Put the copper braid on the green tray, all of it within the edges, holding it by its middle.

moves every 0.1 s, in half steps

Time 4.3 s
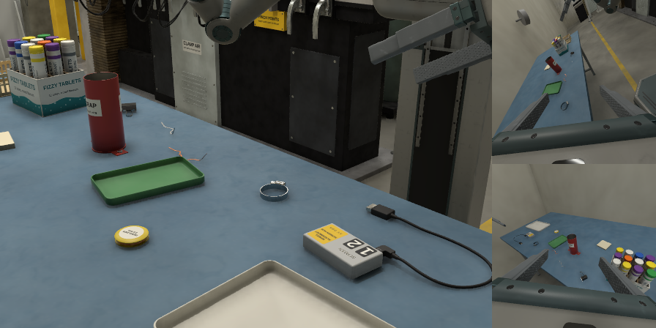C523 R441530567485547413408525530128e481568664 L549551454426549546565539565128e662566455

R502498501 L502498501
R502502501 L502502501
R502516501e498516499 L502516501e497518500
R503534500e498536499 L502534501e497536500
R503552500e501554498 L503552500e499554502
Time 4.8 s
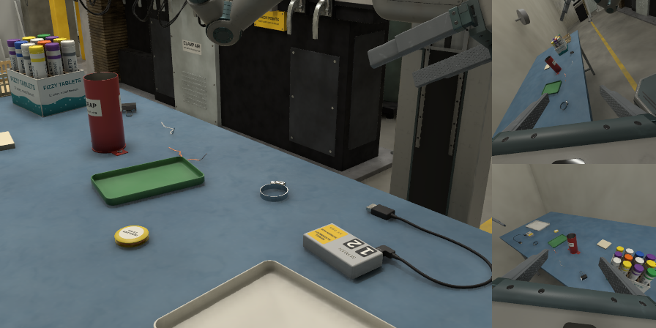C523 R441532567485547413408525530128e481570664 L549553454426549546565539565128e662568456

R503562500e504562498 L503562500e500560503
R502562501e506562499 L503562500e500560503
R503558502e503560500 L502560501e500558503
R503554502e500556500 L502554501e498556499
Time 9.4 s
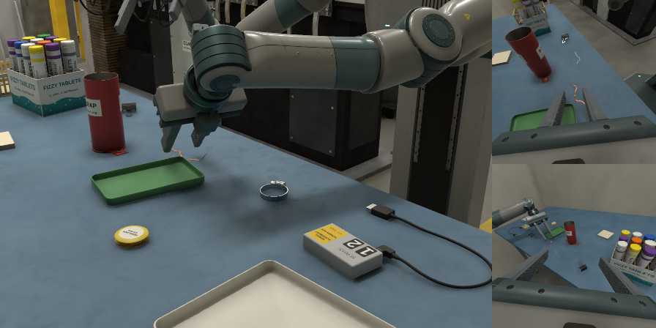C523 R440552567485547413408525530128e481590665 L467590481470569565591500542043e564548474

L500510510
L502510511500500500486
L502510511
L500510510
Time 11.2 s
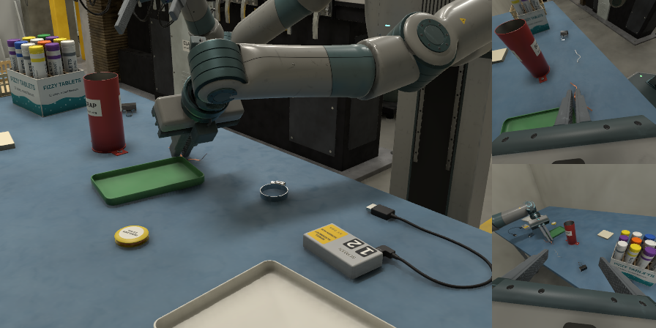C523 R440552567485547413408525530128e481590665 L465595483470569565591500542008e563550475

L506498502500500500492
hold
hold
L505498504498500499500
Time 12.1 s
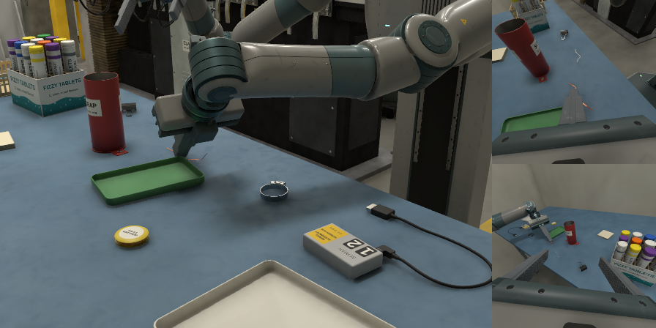C523 R440552567485547413408525530128e481590664 L466595483470570565591499543000e564550475

L500448490500490503500
L496436482500480503500
L493432467500468503500
L488436456503458502500
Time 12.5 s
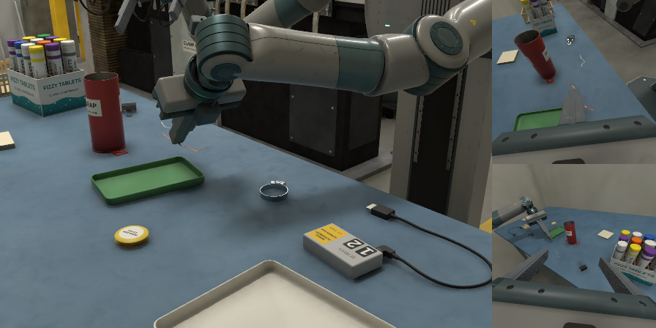C523 R440552567485547413408525530128e481590665 L465587481465570563588500548000e567551471

L484448445503452502500
L482460441503450502500
L480472437502450504500
L481484433502450504500
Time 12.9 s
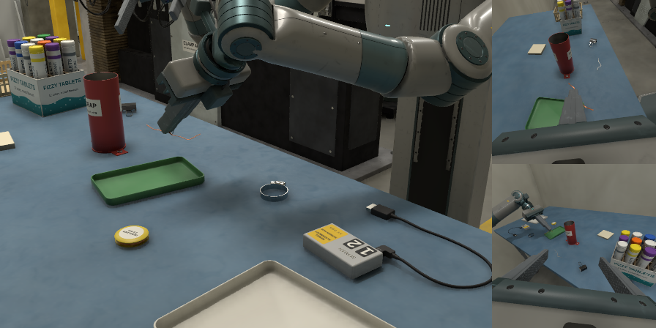C523 R440552567485547413408525530128e481590665 L461579471448569550570500572000e574553465

L481498430502450504500
L479506429502450504500
L479516431502454504500
L482524441500462503500e509524502
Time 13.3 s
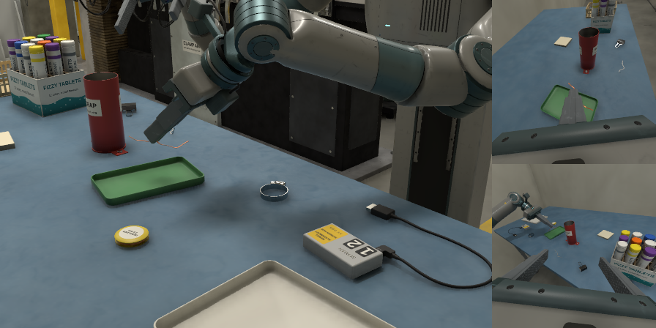C523 R440552567485547413408525530128e481590665 L457580460435567535547500588000e579557462

L487528455500474503500
L493526467499484502500
L497518480
L502510491500496500500
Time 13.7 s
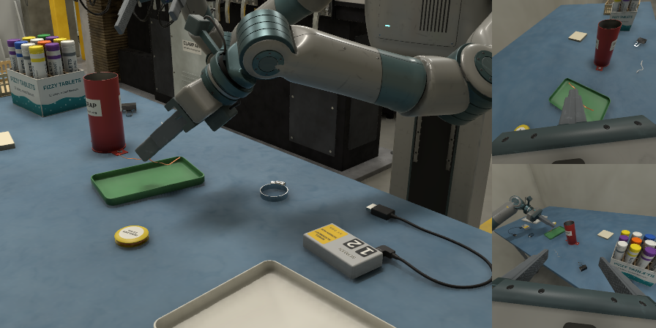C523 R440552567485547413408525530128e480590665 L455584454431567527537501593000e580560462

hold
L503500500500498500500
hold
hold
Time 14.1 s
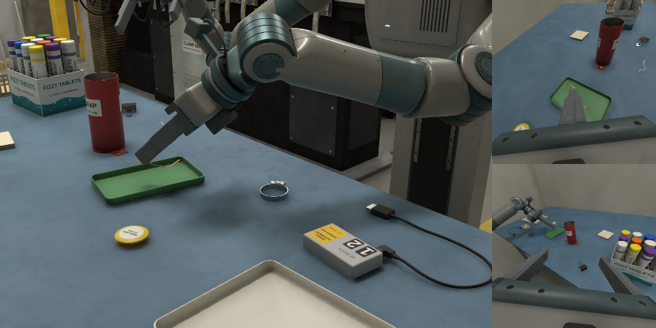C523 R440552567485547413408525530128e480590665 L455585453431567526536500593000e580560462

hold
hold
L503496502
L506494502
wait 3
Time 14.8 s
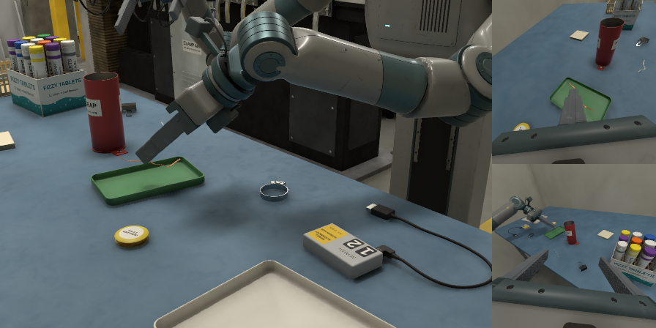C523 R440552567485547413408525530128e481590665 L455584453431567526536501593000e581560462

hold
L503506500
L503516500
L504528501
L503532502502500501500
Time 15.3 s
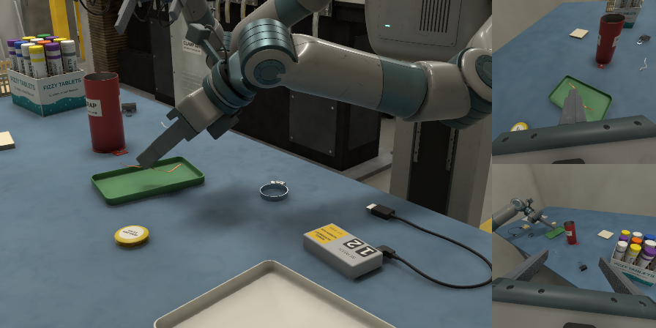C523 R440552567485547413408525530128e481590665 L455588453431567526536500593000e581561462

L502532501
L503528500
L503522500
L504516501
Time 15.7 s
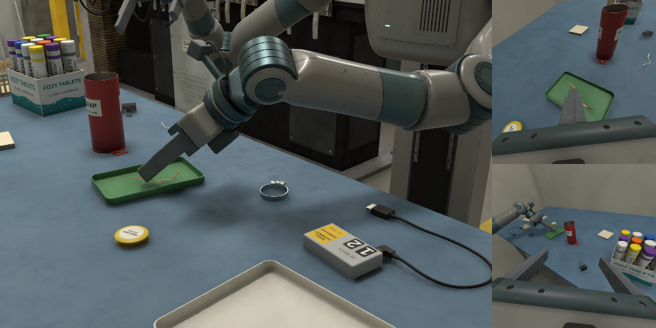C523 R440552567485547413408525530128e481590665 L455592453430567527536500593000e581564463

L503508500
hold
L502500501
hold
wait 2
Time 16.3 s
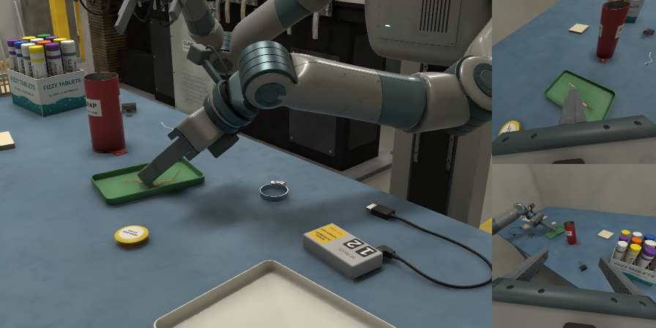C523 R440552567485547413408525530128e481590665 L455594453430567527536500593000e581565463

L504496501500500500510
L504496501500500500507
hold
hold
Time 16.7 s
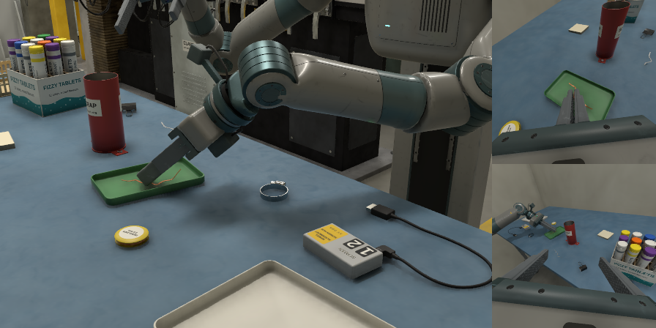C523 R440552567485547413408525530128e481590665 L455593453430567527536500593004e581565463

L503498500500500500518
hold
hold
hold
L504490501
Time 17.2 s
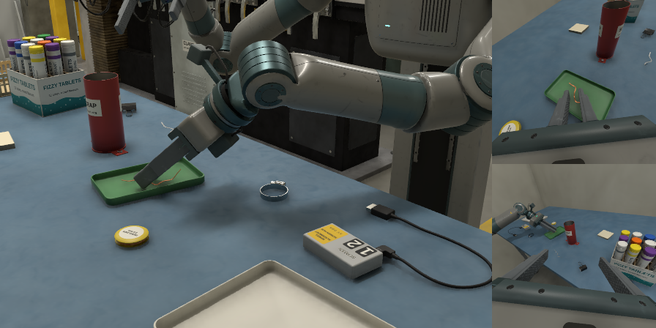C523 R440552567485547413408525530128e481590665 L455594453431567527536500593022e581564463

L507480500
L515462497500500500509
L523442493
L535422487500500500521
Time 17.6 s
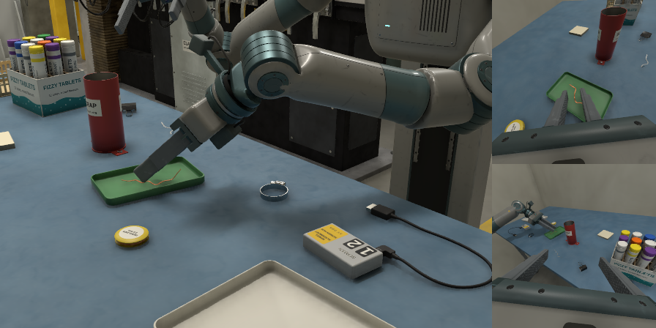C523 R440552567485547413408525530128e481590665 L457589453431567526536500593031e582563462

L548406484
L556402482500502500515
L560408480e531472469
L553422483500502500508
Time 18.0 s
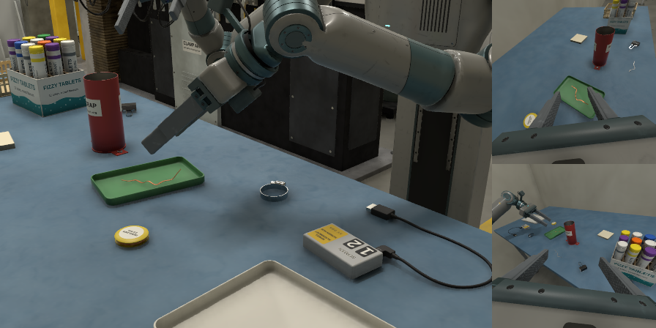C523 R441552567485547413408525530128e481590665 L464574450431567526536500593067e588558456

L545438487
L533456490
L521476496
hold
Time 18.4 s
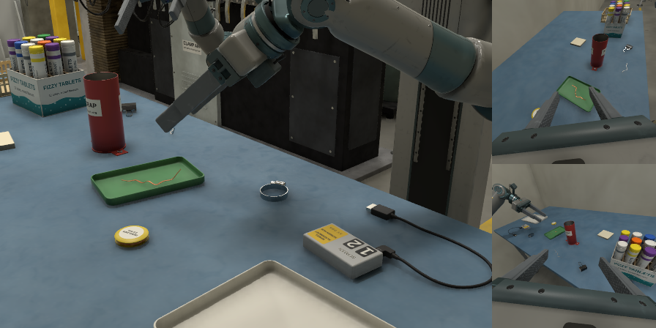C523 R440552567485547413408525530128e481590665 L470566448431567527536500593075e591556453

hold
hold
hold
hold
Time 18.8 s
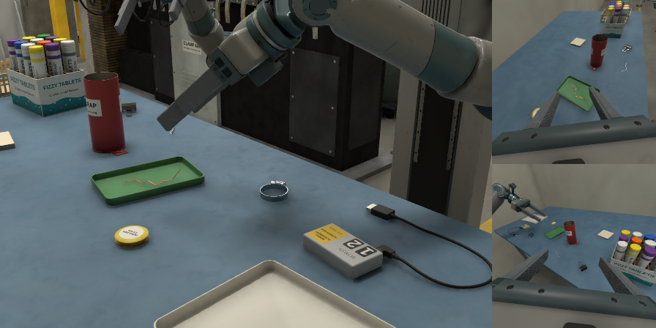C523 R440552567485547413408525530128e481590665 L470566448431567527536500593075e592555453

hold
L503498500
hold
hold
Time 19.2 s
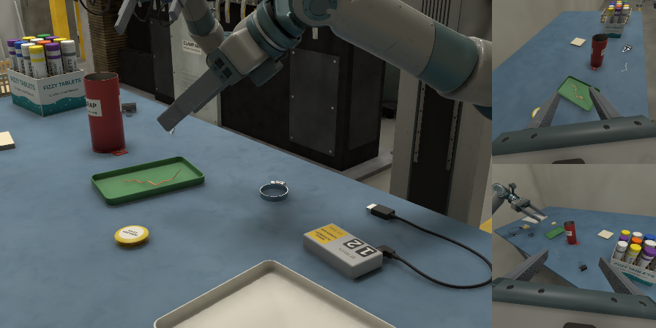C523 R440552567485547413408525530128e481590665 L470566448431567527536500593075e592555453

done
